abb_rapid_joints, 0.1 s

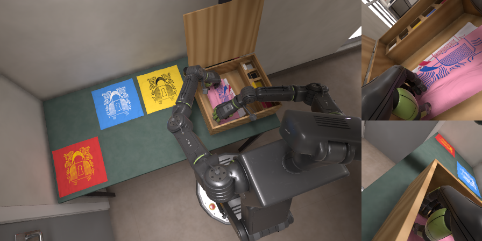R joints 49 30 -78 106 67 -54 -24, 350 20 35, 2 1 -100, -3 100 1, 25, tips 15 27 124, 21 67 125, 4 66 125, -12 65 122, -27 66 109. L joints 59 11 -66 52 89 -64 -64, 545 1 35, 0 0 -100, 0 100 0, 24, tips 15 -27 124, 21 -65 126, 4 -65 125, -13 -66 121, -28 -68 109. Torso joints 471. Base. Camera 31 329 1194, 32 -8 -95, -33 -94 -3
T_ROB_R: MoveAbsJ [48.8,29.8,-78.2,105.7,67.0,-54.0,-24.3], vmax, fine, tool0;
T_ROB_R: g_MoveTo 25.0;
T_ROB_R: Set_thumb [14.9,26.7,124.4];
T_ROB_R: Set_index [21.1,67.1,125.3];
T_ROB_R: Set_middle [3.9,66.3,125.4];
T_ROB_R: Set_ring [-12.4,65.3,121.9];
T_ROB_R: Set_little [-27.4,65.9,109.4];
T_ROB_L: MoveAbsJ [58.9,11.3,-65.8,52.0,88.9,-64.1,-63.6], vmax, fine, tool0;
T_ROB_L: g_MoveTo 23.7;
T_ROB_L: Set_thumb [15.0,-26.6,124.1];
T_ROB_L: Set_index [21.0,-65.3,125.7];
T_ROB_L: Set_middle [4.4,-65.5,125.2];
T_ROB_L: Set_ring [-12.9,-65.7,121.4];
T_ROB_L: Set_little [-27.6,-67.5,109.1];
Set_torso [471.0];
Set_base [0.0,0.0,0.0];

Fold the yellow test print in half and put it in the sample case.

T_ROB_R: MoveAbsJ [48.8,29.6,-78.3,105.5,66.9,-54.1,-24.1], vmax, fine, tool0;
T_ROB_R: g_MoveTo 22.4;
T_ROB_R: Set_thumb [15.1,27.6,124.6];
T_ROB_R: Set_index [20.9,65.8,125.7];
T_ROB_R: Set_middle [4.1,65.7,125.7];
T_ROB_R: Set_ring [-12.3,64.7,121.9];
T_ROB_R: Set_little [-27.0,68.0,109.6];
T_ROB_L: MoveAbsJ [58.8,11.5,-65.8,52.4,88.8,-64.1,-63.6], vmax, fine, tool0;
T_ROB_L: g_MoveTo 22.8;
T_ROB_L: Set_thumb [14.7,-27.1,124.6];
T_ROB_L: Set_index [21.1,-64.9,125.5];
T_ROB_L: Set_middle [4.3,-65.3,125.2];
T_ROB_L: Set_ring [-12.9,-65.8,121.4];
T_ROB_L: Set_little [-27.5,-67.6,109.1];
Set_base [-0.1,0.2,0.0];
